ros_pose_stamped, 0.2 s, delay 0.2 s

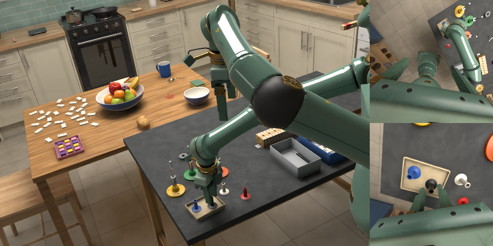R 582 -52 46, 0 0 -100, -25 -97 -1, 30. L 473 41 459, 0 0 -100, 0 -100 0, 110. Camera 287 863 899, 31 -81 -49, -95 -28 -14
right_pose: {position: {x: 0.5825, y: -0.0516, z: 0.0461}, orientation: {x: -0.992, y: 0.127, z: -0.001, w: 0.002}}
right_gripper: {position: 0.0301}
left_pose: {position: {x: 0.4735, y: 0.0414, z: 0.4586}, orientation: {x: 1.000, y: 0.000, z: 0.000, w: 0.000}}
left_gripper: {position: 0.1100}

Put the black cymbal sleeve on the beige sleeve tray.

right_pose: {position: {x: 0.5820, y: -0.0516, z: 0.1095}, orientation: {x: -0.992, y: 0.127, z: -0.001, w: 0.003}}
left_pose: {position: {x: 0.4733, y: 0.0411, z: 0.4587}, orientation: {x: 1.000, y: 0.000, z: 0.000, w: 0.000}}
